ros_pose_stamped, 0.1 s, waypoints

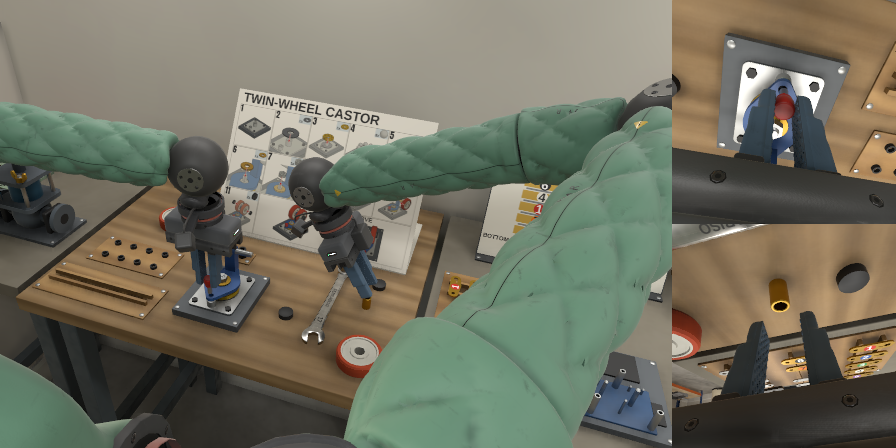R 685 -286 53, -11 -49 -87, 97 -23 0, 27. L 630 -19 82, 0 0 -100, 23 97 0, 15. Base. Camera -45 -251 665, 83 3 -56, 8 -100 6
right_pose: {position: {x: 0.6845, y: -0.2861, z: 0.0527}, orientation: {x: 0.757, y: 0.600, z: -0.203, w: 0.161}}
right_gripper: {position: 0.0266}
left_pose: {position: {x: 0.6303, y: -0.0189, z: 0.0815}, orientation: {x: -0.114, y: -0.993, z: 0.000, w: 0.001}}
left_gripper: {position: 0.0154}
base: {forward: 0.0000, left: 0.0000, turn_left: 0.000}

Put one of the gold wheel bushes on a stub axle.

right_pose: {position: {x: 0.6845, y: -0.2861, z: 0.0377}, orientation: {x: 0.757, y: 0.601, z: -0.200, w: 0.159}}
left_pose: {position: {x: 0.6303, y: -0.0189, z: 0.0775}, orientation: {x: -0.109, y: -0.994, z: 0.001, w: -0.001}}
left_gripper: {position: 0.0092}
